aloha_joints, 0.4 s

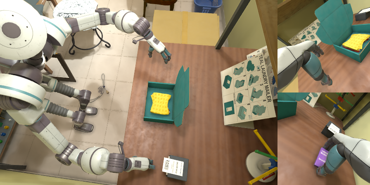R joints 49 25 10 110 27 -90 0, 727 -415 782, 3 1 -100, 100 -1 3, 85, tips 22 5 153, 30 111 155, 6 110 154. L joints 77 55 -34 112 58 -70 19, 767 269 922, 12 -6 -99, -92 38 -14, 106, tips 22 5 153, 30 -122 155, 5 -121 154. Torso joints 352. Base. Camera 750 -447 1881, -8 41 -91, 99 12 -3
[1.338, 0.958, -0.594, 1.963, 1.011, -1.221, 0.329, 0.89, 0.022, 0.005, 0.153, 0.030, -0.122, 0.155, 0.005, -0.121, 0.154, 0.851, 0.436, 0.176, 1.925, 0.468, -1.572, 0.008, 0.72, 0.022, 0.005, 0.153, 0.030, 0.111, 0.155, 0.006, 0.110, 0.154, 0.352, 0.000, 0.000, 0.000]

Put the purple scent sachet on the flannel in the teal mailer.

[1.338, 0.958, -0.594, 1.963, 1.011, -1.221, 0.329, 0.90, 0.022, 0.005, 0.153, 0.029, -0.122, 0.154, 0.006, -0.122, 0.154, 0.868, 0.444, 0.177, 1.935, 0.475, -1.597, 0.015, 0.59, 0.021, 0.016, 0.153, 0.030, 0.107, 0.155, 0.006, 0.109, 0.154, 0.352, 0.000, 0.000, 0.000]
